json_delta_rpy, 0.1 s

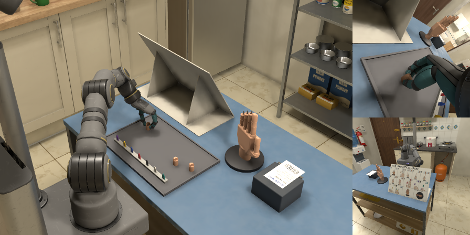R 478 308 30, 0 0 -100, 40 -92 0, 14, tips 13 25 104, 20 51 105, 5 52 105. Base. Camera -349 -849 1111, 52 62 -59, 77 -64 0

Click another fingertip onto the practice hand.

{"arm": {"grip": 0.00, "thumb": {"thumb_x": 0.5, "thumb_y": 2.4, "thumb_z": -1.3}, "index": {"index_x": 0.3, "index_y": -1.2, "index_z": -0.6}, "middle": {"middle_x": -0.5, "middle_y": -1.2, "middle_z": -0.6}}}
